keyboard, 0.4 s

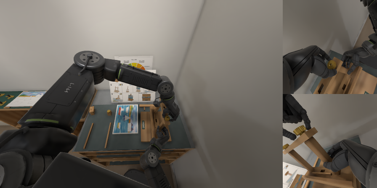R 122 565 251, -5 24 97, 98 20 0, 15, tips 13 24 104, 19 51 105, 3 52 105, -11 52 102, -23 48 92. L 140 459 258, -21 98 1, -88 -19 44, 15, tips 12 -21 105, 13 -60 105, 5 -38 53, -8 -35 47, -18 -35 43. Base. Head 17 46. Camera 719, 0 72 69, 100 0 0

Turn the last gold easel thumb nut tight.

R> x15 L> i8 q41 z5 index -1 1 0 middle 0 1 8 ring 1 1 7 little 0 2 6
